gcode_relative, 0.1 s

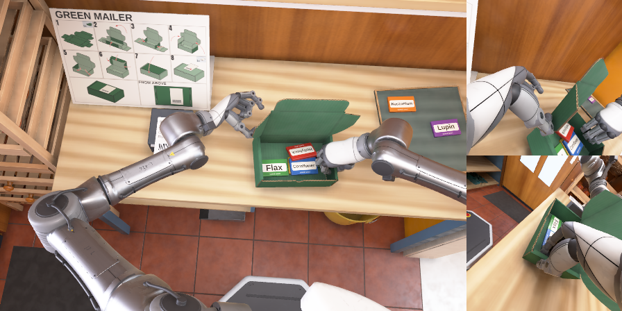R 522 -96 47, 0 0 -100, -5 100 0, 4, tips 16 37 134, 22 57 134, 6 58 134, -11 59 131. L 620 113 143, -11 -87 -48, -99 13 0, 32, tips 14 -17 124, 16 -85 125, 7 -47 80, -11 -43 71. Base. Camera 128 144 1246, 33 3 -94, 7 -100 -1

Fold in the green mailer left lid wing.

T1 G91 G1 X0.0 Y0.0 Z0.0 A0.0 B0.0 C0.0 S0.0
T2 G91 G1 X0.4 Y-0.3 Z0.3 A0.0 B0.0 C0.0 S33.4
